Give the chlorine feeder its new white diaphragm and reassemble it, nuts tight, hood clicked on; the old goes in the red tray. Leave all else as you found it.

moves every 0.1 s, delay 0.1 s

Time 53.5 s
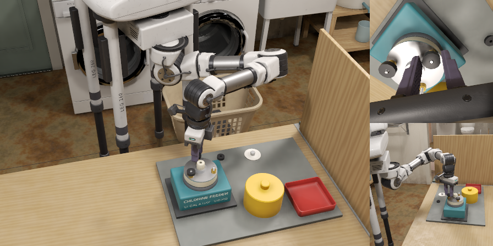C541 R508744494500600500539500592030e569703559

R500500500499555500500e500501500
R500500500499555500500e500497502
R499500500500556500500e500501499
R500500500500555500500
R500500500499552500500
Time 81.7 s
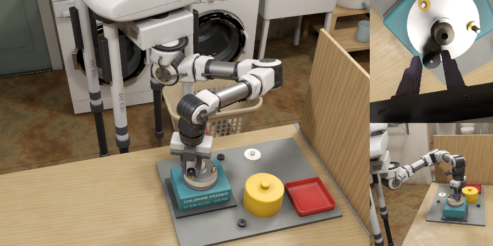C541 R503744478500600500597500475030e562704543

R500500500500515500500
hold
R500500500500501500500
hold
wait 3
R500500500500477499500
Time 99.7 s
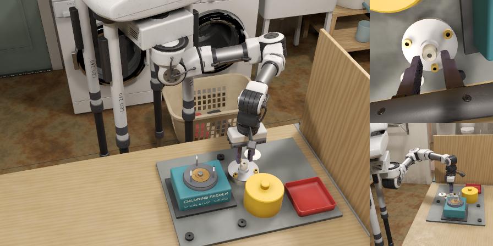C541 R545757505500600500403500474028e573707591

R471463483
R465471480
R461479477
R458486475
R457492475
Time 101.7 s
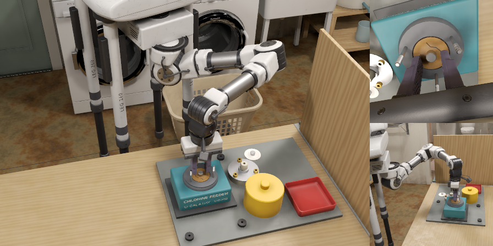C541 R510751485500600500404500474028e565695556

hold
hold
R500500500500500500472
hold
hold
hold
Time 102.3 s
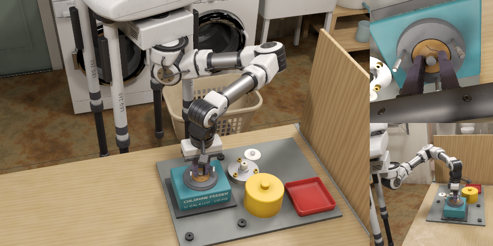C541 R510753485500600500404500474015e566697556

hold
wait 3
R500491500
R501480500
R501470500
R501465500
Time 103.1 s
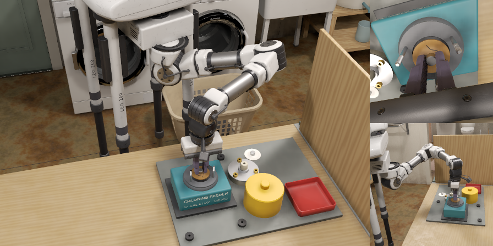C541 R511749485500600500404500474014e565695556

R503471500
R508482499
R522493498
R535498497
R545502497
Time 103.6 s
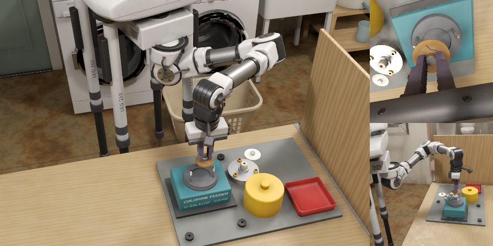C541 R515736484500600500403500474014e564690559

R550504497
R552505496
R552506496
R552507497e506513510
R552508496
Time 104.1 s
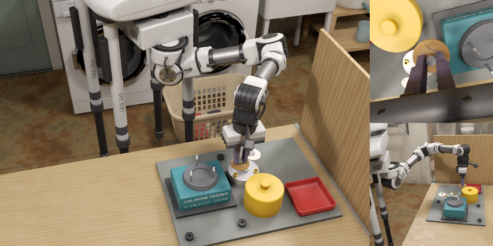C541 R542738483499600500404499474014e569695568

R552510496
R551511496
R550513496
R549516496
R548519496
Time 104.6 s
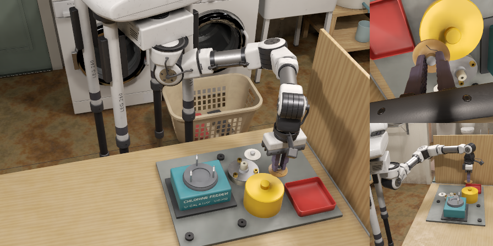C541 R570744481499600500404499474014e571702570

R545523497
R537528497
R528530497
R516528498
R506522499
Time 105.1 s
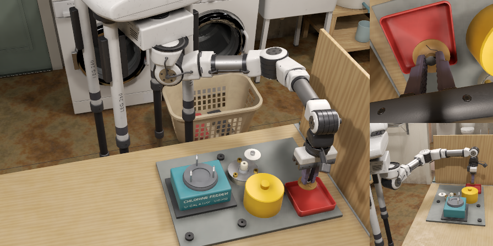C541 R592757480499600500404499474014e572709567

R500512499
hold
R500500500
R500500500
R500501500
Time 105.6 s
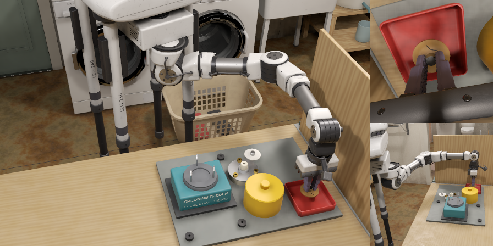C541 R593763480500600500404500474014e572712567

R499508500
R499516500
R500519500
R500517500
R500513500
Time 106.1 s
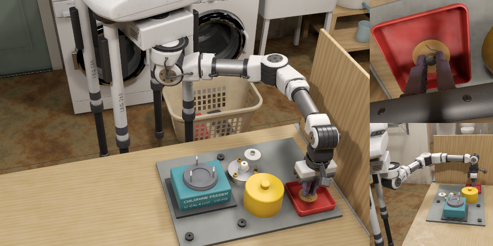C541 R593769480500600500404500474014e573715567

R500510500
hold
R500504500
hold
hold
R500502500
R500500500500500500514
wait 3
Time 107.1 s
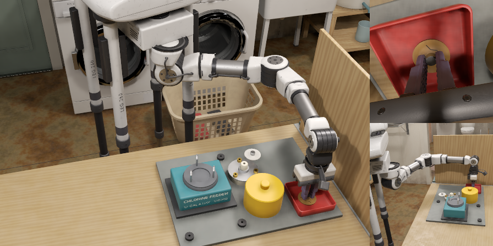C541 R593772480500600500404500474014e573717567

hold
hold
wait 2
R500490500
R500480501
R495482507
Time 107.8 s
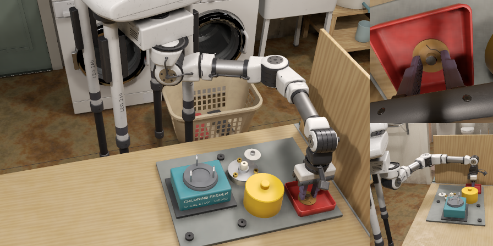C541 R593770480500600500404500474028e573716568

R489490516
R480495528
R472496538
R467497543e502499548
R466498545e500502547
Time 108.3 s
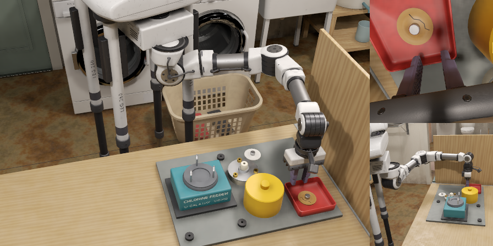C541 R585765491500600500404500474028e574712580

R466500545
R466500545500500501500
R465501546
R466501544
R471502538
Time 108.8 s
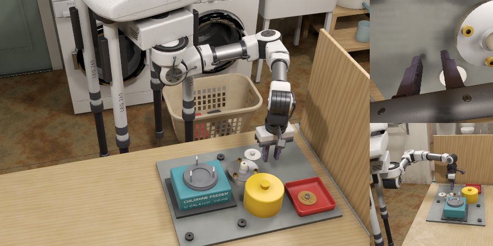C541 R566765515500600500404500474028e571712606

R478504530
R487509518
R494512507
R498509501500500500500
hold
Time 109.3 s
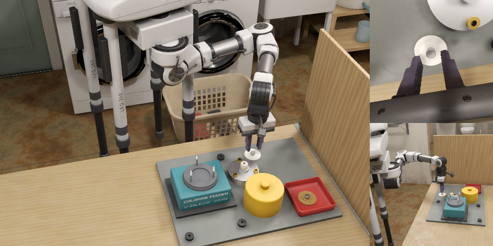C541 R556768529500600500404500474028e568713618

hold
hold
R501504501
R502508501
R502510501
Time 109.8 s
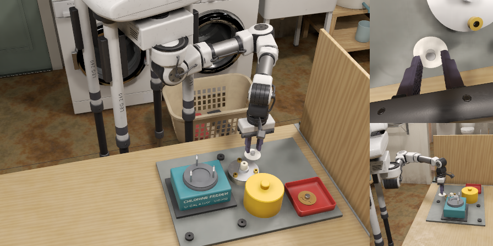C541 R556770529500600500404500474028e568714618

R501510500
R500507500
hold
hold
R500499500500500500472
hold
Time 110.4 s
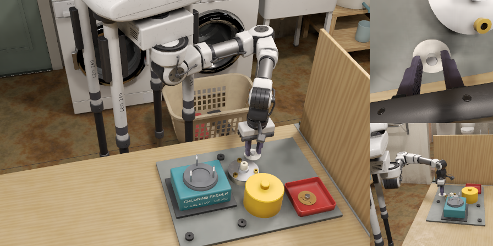C541 R556774529500600500404500474028e568716618

R500500500
hold
hold
hold
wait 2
R500489500
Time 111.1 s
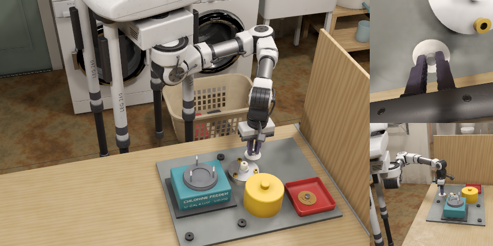C541 R556774529500600500404500474014e568716619

R500477500
R497464497
R492456493e501481489
R485456486
R478460479
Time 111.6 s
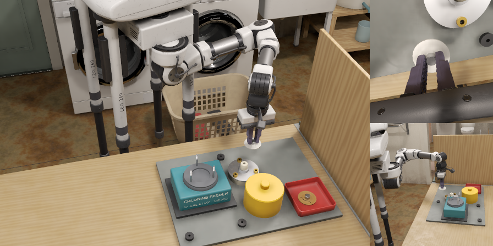C541 R554757527500600500404500474014e568709617

R472467473
R468473470
R465479468
R464483466
R464486465
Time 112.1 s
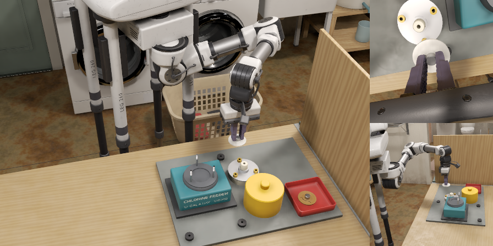C541 R537741511501600500404500474014e570696597

R463489465
R462493465500500501500
R462495465e492498448
R466498468e494510449
R471501473
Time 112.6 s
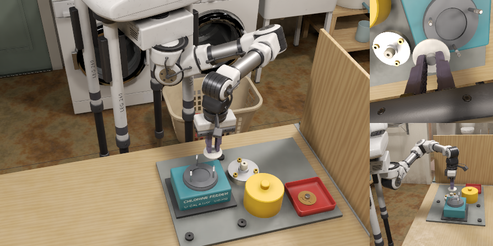C541 R517737492500600500404500474014e566689570

R481505482
R490507491
R497505497
R499502500500501500500
R500500501
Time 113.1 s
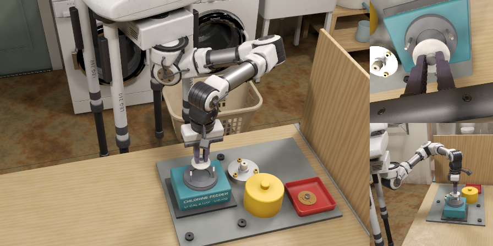C541 R510739485500600500403500474014e564691557

hold
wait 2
R500508500
R500518500
R500524500
R499525500
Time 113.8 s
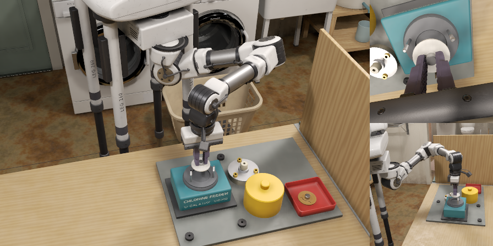C541 R510743485500600500403500474014e564692557

R499520500
R500514500
R500510500
R500507500
R500504500
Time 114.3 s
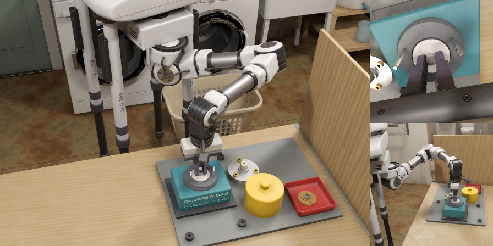C541 R510752485500600500403500474014e566696556

hold
hold
R500502500
R500501500500500500514
R500500500
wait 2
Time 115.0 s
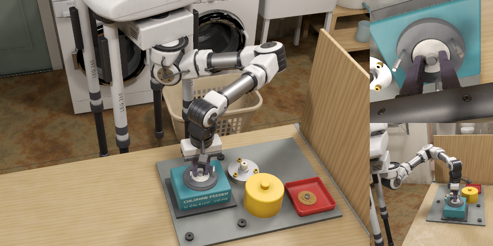C541 R510753485500600500403500474028e566697556

hold
hold
R500488500
R501476500
R501468500
R501468501500500500508
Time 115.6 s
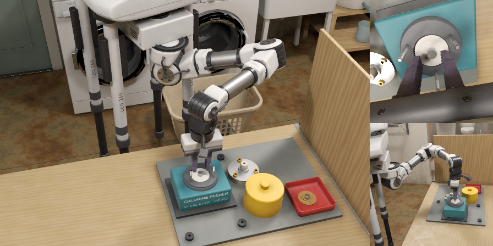C541 R510746485500600500403500474028e565694557

R507477504
R516488509
R529496516
R540500522e513512535
R546505525
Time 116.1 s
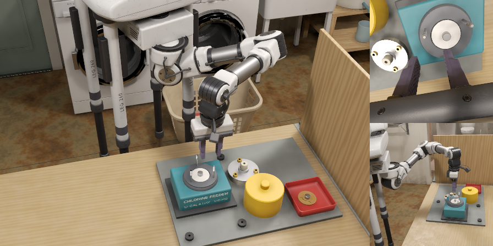C541 R519738490500600500403500474036e566691564

R546511526
R544519525
R539525523
R530532517
R519536511
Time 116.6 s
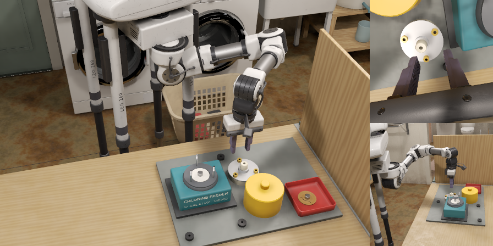C541 R542747504500600500403500474036e572701587

R509532505
R503524502
R500513500
hold
hold
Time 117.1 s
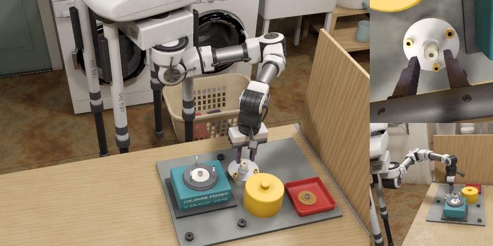C541 R546760506500600500403500474036e573708592

R500500500
R500501500
R500506500
R500512500
R500515500
R500514500
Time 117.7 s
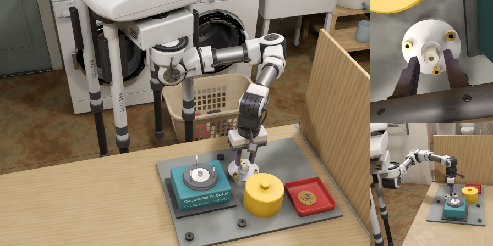C541 R546763506500600500403500474036e573710592

R500508500
hold
hold
R500500500500500500473
hold
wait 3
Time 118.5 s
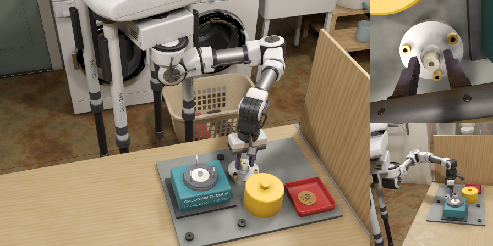C541 R546766506500600500403500474036e574711592

hold
hold
hold
R500492500
R500483500
R500472500
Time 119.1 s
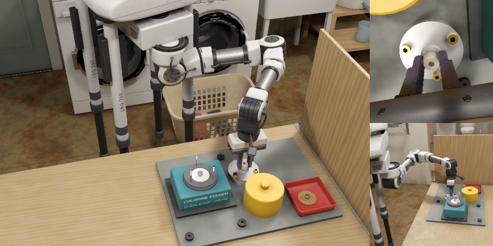C541 R546765506500600500403500474023e574711592

R500464500e498487499
R497459498
R494458496
R490459494
R486461492
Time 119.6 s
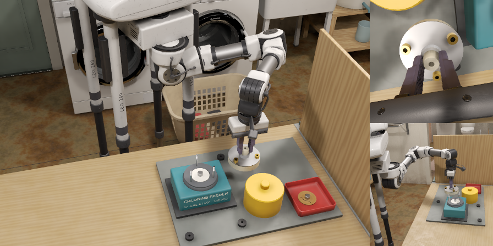C541 R545747505500600500403500474023e572703590

R481465488
R477469486
R472475484
R468481482
R465488480
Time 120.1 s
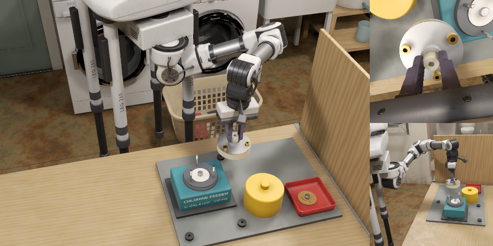C541 R533729498500600500403500474023e569691579

R464494480
R466499481
R469502483
R475504486
R483506490
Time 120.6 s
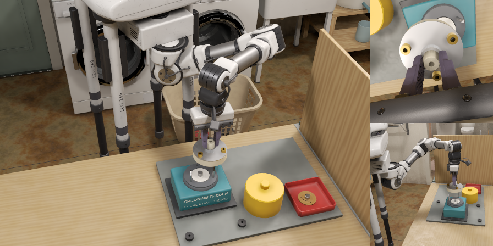C541 R515727488500600500403500474023e563685563

R491508495
R497509499
R500506500
hold
hold
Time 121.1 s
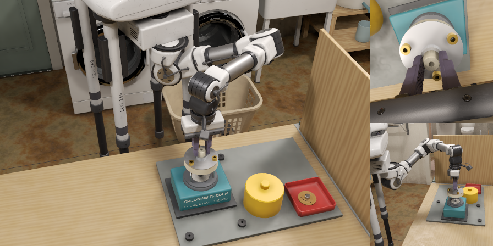C541 R510731485500600500403500474023e562686558

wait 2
R499499501
R499501501
R500503500
R500504500
R500504500
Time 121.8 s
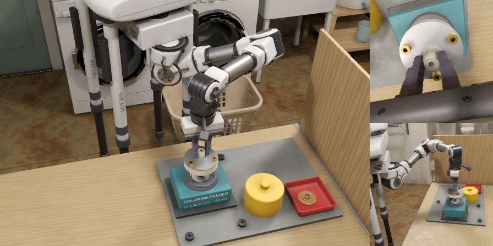C541 R510733485500600500403500474023e562686558

R500503500
R500504500
R500504500
R500504500
R500503501
